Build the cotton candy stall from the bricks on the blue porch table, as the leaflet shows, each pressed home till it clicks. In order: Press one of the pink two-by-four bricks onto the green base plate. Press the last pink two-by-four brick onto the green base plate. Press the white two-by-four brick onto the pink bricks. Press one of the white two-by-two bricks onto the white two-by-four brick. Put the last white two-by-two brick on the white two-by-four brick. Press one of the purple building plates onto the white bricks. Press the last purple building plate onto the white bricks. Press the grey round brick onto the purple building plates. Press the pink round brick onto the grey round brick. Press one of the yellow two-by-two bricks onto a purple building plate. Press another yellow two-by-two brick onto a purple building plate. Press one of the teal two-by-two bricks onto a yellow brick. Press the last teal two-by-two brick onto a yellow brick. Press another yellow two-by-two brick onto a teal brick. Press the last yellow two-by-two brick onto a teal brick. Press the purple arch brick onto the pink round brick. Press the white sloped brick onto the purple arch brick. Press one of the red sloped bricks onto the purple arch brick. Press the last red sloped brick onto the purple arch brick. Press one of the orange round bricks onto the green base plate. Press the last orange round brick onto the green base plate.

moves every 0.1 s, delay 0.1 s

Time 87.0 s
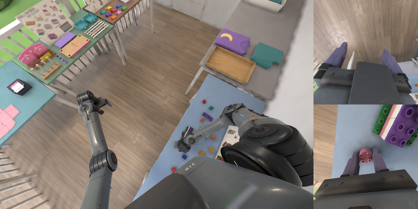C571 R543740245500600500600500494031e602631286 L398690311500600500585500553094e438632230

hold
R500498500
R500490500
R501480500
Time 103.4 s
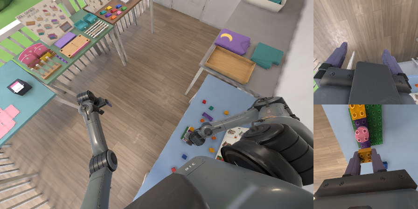C571 R558719257500600500583500445030e625612286 L398690311500600500585500553094e438632230

R500517500
R500510500
R500507500
R500508500
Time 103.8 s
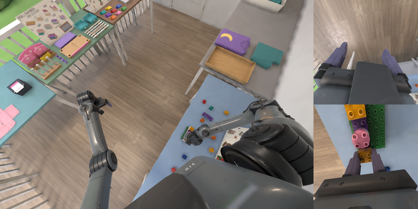C571 R558727257500600500583500445030e623615285 L398690311500600500585500553094e438632230

R501507500
hold
hold
R501503500
R500501500500500500513
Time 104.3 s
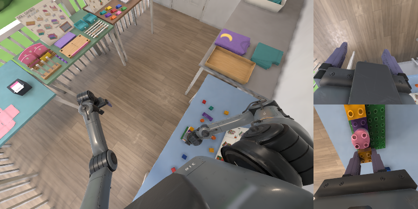C571 R558727257500600500583500445030e623616285 L398690311500600500585500553094e438632230

hold
hold
hold
hold
R501499500
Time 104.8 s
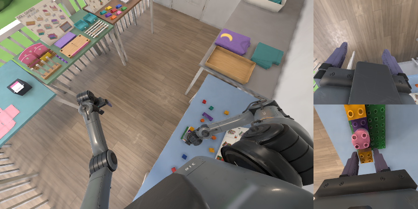C571 R558728257500600500583500445044e623616285 L398690311500600500585500553094e438632230

R501497500
R500488500
R500477501
R502472501
